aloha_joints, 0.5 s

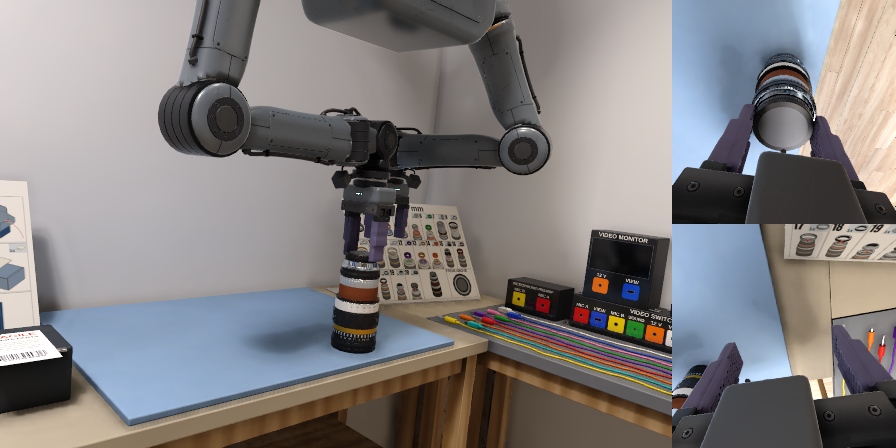R joints -26 18 -16 122 76 -99 -53, 236 -300 201, 0 0 -100, -1 -100 0, 94. L joints -1 15 -86 112 4 -97 -11, 69 -54 193, 0 0 -100, -100 4 0, 59. Torso joints 761. Base. Camera -604 655 334, 73 -68 -10, -68 -73 9
[-0.015, 0.269, -1.493, 1.962, 0.070, -1.696, -0.188, 0.63, -0.446, 0.319, -0.282, 2.131, 1.330, -1.726, -0.918, 1.00, 0.761, 0.000, 0.000, 0.000]

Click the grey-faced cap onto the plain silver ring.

[-0.016, 0.270, -1.492, 1.961, 0.070, -1.695, -0.188, 0.77, -0.446, 0.316, -0.280, 2.130, 1.331, -1.724, -0.920, 1.00, 0.762, 0.000, 0.000, 0.000]
